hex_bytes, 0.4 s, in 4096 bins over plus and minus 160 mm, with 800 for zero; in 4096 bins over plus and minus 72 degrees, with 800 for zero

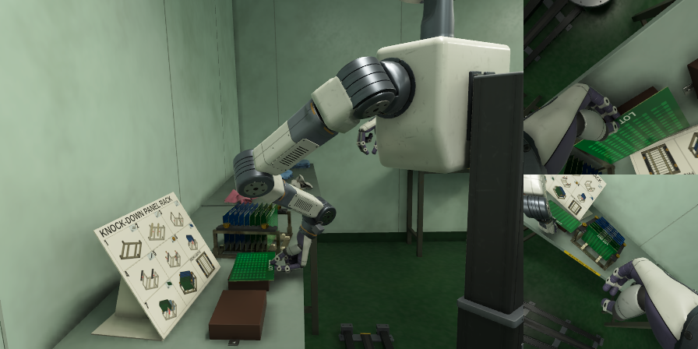R 401 161 1421, 0 100 0, -100 0 9, 11, tips 15 34 124, 23 60 125, 6 60 125, -10 40 66, -22 39 59. L 22 473 1131, -94 34 5, -34 -94 2, 0, tips 15 -38 125, 24 -53 126, 6 -53 126, -10 -40 66, -22 -39 59. Base. Camera 1336, -1 16 99, 100 5 0

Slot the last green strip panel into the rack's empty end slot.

800800800800800800E0F8008008008008008008008008008008008008008008007F7AA77B19BC8007FFFF08287137927DF8677D57F78777B48008017DB80B8007D9800800800
